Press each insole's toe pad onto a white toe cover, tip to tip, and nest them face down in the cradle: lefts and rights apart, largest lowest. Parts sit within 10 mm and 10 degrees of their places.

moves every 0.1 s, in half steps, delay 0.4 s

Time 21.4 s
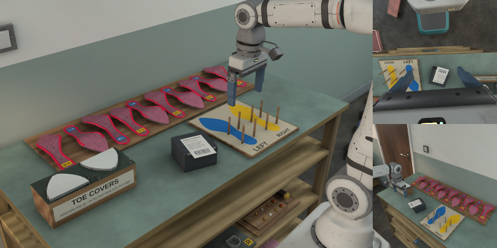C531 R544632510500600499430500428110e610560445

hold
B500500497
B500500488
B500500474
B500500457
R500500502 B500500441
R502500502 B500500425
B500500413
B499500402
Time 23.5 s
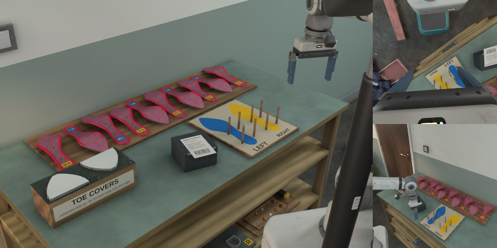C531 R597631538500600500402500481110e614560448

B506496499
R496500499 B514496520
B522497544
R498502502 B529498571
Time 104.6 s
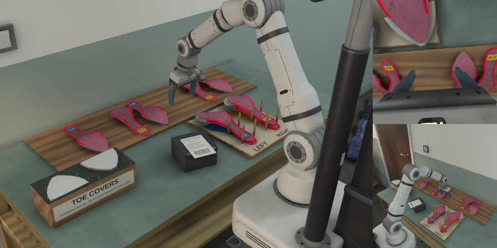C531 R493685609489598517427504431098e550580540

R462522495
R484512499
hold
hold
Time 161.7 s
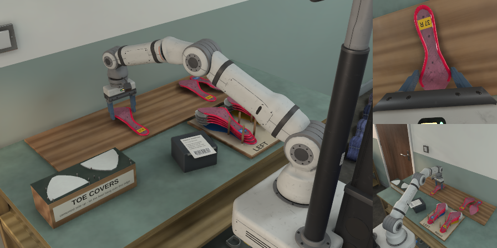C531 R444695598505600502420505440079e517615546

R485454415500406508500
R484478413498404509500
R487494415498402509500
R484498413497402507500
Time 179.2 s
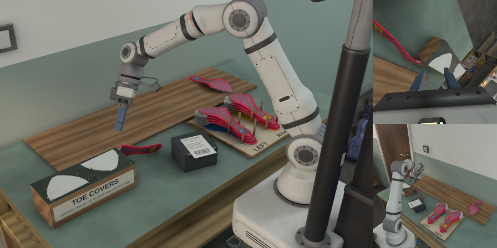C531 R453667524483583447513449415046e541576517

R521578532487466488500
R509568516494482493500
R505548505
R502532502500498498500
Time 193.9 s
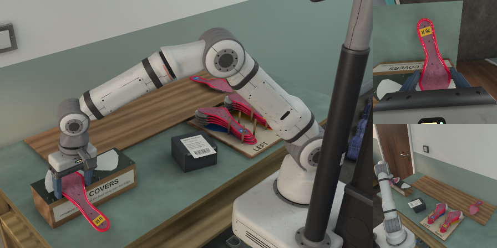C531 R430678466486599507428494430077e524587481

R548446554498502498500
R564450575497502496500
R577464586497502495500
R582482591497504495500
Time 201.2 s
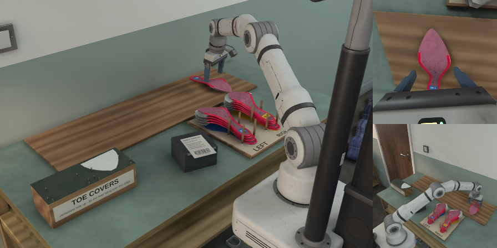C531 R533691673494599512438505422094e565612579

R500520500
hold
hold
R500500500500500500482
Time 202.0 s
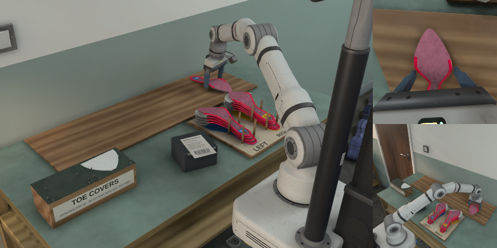C531 R533698673493599511437504422094e565614581

hold
hold
hold
R500500500
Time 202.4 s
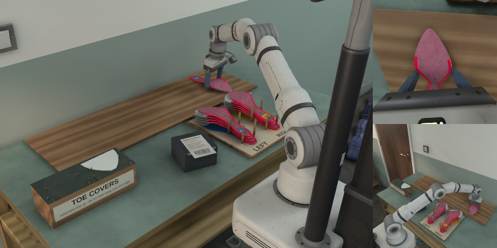C531 R533698673493599511437504422079e565614581

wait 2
R500490500
R500478498
R497454495
R493436487
R482424471
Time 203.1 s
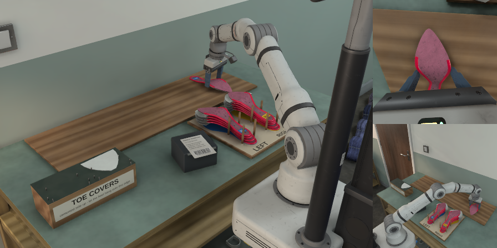C531 R533698673493599511437504422077e565614581

R470426451498502498500
R455438428497502496500
R443456412495502497500
R436476397495502497500
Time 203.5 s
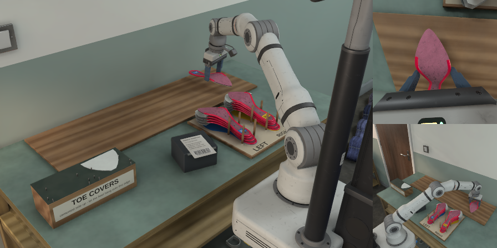C531 R531686670493599512437504422077e565608577

R433490393495502497500
R431498392495502497500
R431500392493504497500
R431500392493504497500
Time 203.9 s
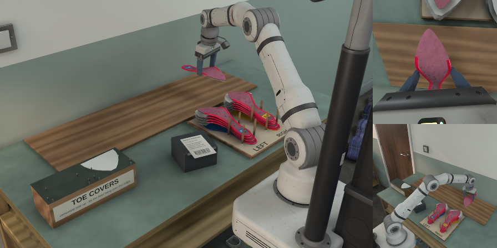C531 R522677656494599510436504423077e562598569

R433500391495502497500
R431498392495502497500
R431498392495504497500
R431500392493504497500
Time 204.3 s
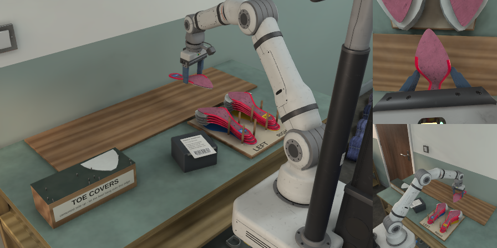C531 R507677631497600506434503425077e555586553

R433500391493502497500
R433500391493502497500
R431498392495502497500
R431500390495504497500
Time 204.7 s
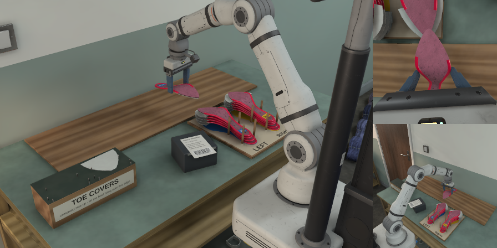C531 R494677612500600504433503426077e551583545

R431500392495504497500
R431500392493502497500
R431498392493502497500
R433498391493502497500
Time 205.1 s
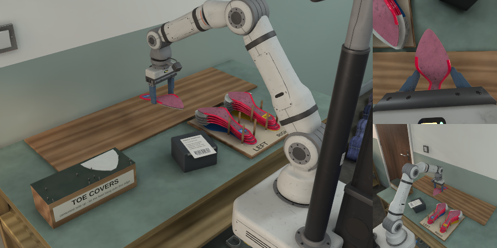C531 R481677590502600500432502427077e545580536

R433500391495504497500
R433500391495504497500
R431500392494504499500
R431500392494502499500
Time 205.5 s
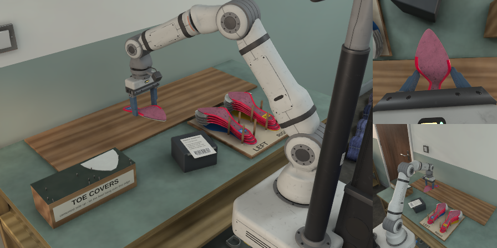C531 R465677565505600496430501428077e537581526

R431498392494502499500
R431498392495502497500
R434500397495504497500
R443504410495504497500
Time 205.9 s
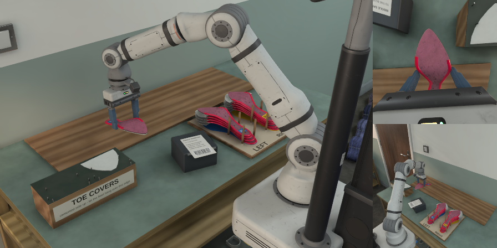C531 R451677543507600493428500430077e529584518

R452508424496502499500
R467510448
R481512467498500500500
R491508486
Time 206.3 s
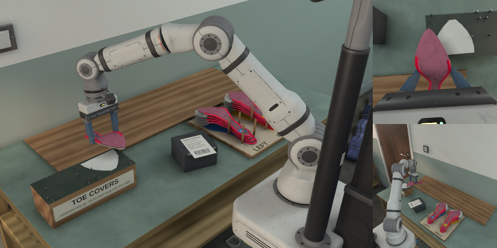C531 R439677524509599490427500432077e522589512

hold
hold
hold
hold
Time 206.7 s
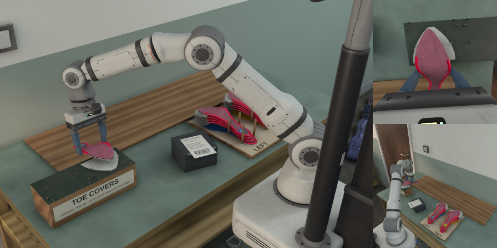C531 R433679514510599489427499432077e516594508

hold
R502512502500502502500
R502524502501502504500
R502530502
R500526500
R500518500
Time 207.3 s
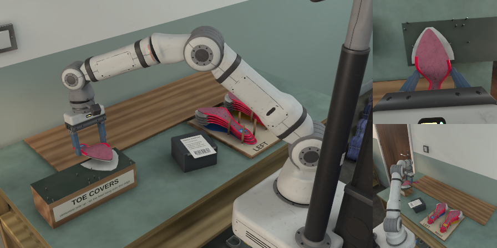C531 R433679514509599488427499432077e516594508

hold
hold
hold
hold
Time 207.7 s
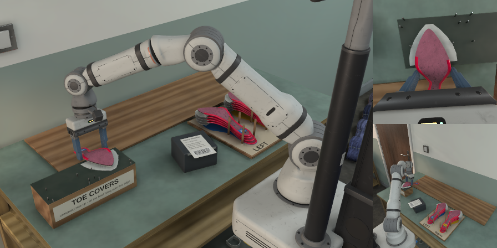C531 R433684514507599489426498433077e516595508

R502476500
R502454500
R502456500
R500480500
hold
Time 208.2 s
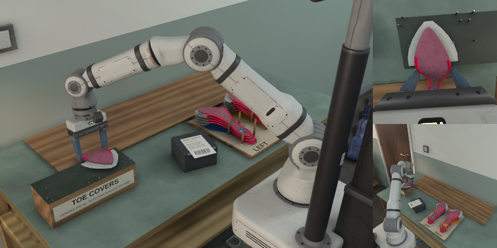C531 R433685515507599489426498433077e515595508

hold
R509488506502508500500
R520476516502518502500
R541456530502534502500
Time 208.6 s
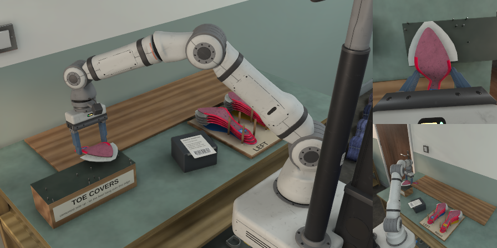C531 R433679515508599489426498433077e517593508

R560444545505550503500
R582448561507568503500
R594464571508578500500
R602482577508584498500
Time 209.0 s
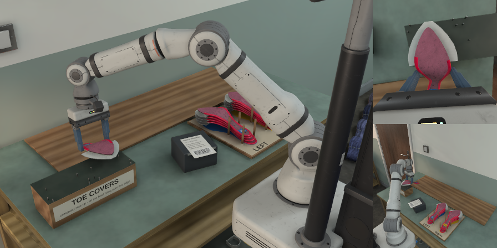C531 R436676517506599489421498439077e519591508

R602494579510586498500
R606498578509586496500
R606498578509586496500
R604500579507586494500
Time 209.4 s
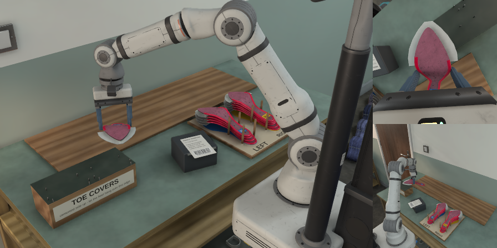C531 R452667529501600492401499483077e535578510

R605500576507586493500
R605500576506586491500
R607498576504586491500
R607498576504586491500
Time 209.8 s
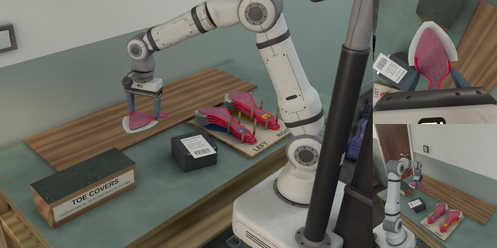C531 R476666547500600499413501549077e553569513

R607500576502586489500
R605500574502586489500
R605500574500588490500
R605504574498586490500
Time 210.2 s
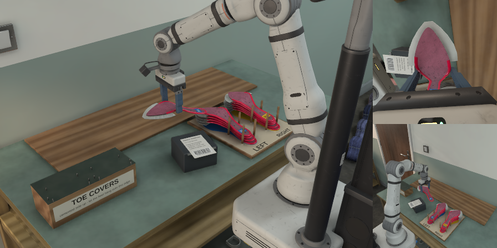C531 R498666563506600500457503590077e563566515

R602512571496584491500
R589526564496574493500
R574534554496562493500
R553530538497544495500
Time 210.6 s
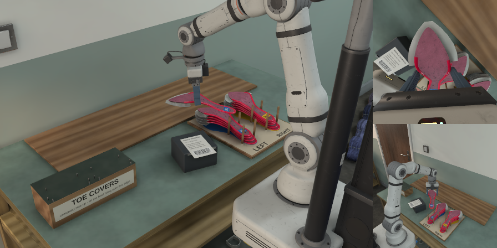C531 R517666575511599496510503599077e568565518

R531522524497528496500
R512510510
R505504503502504500500
R500500502502500500500
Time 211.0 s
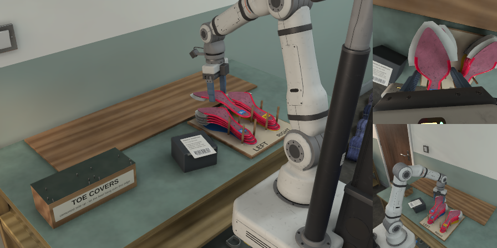C531 R534672587511598487556505583077e571567526

R500498500
hold
R500506498
R499518496500498498500
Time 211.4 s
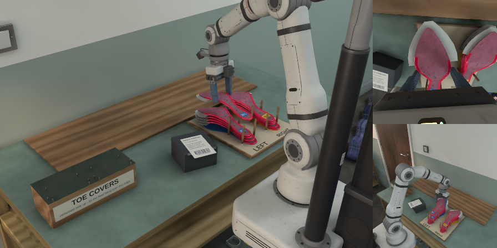C531 R537674590511598485563504578077e571568529

R499536496
R500550498
R500552498
R500544500
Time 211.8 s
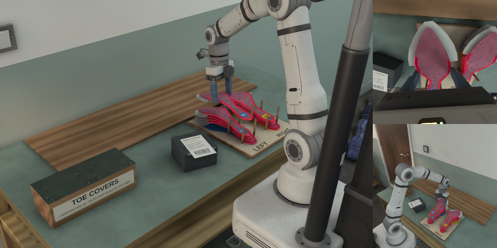C531 R537675589512598486562504578077e570568530

R500528500
R502514500500500500513
R500504500
hold
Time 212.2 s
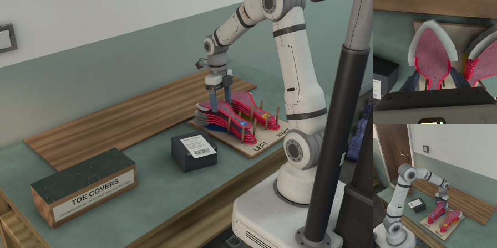C531 R536684589512598485562504578077e568570533

hold
hold
hold
R500486500
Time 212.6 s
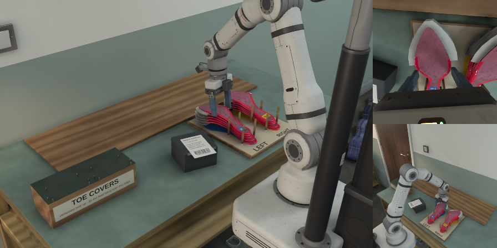C531 R537687589512598485562504578085e567571535

R500474502500500500521
R502464512502502500500
R506466527502506500500
R507476554502512500500
R510492571504516497500
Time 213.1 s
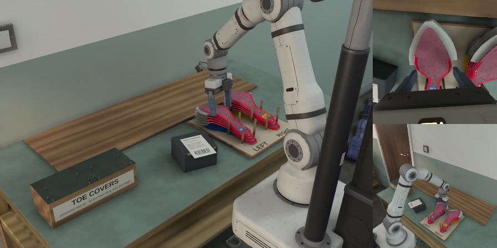C531 R536686589512598485562504578090e567571535

R512512579504516497500
R511522573504514497500
R507524556504512497500
R503522534504508499500
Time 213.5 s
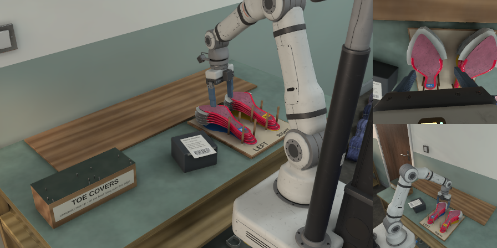C531 R538680599512598486568502574105e568572537

R501520514502504500500
R501518506
R500518502
R500518500
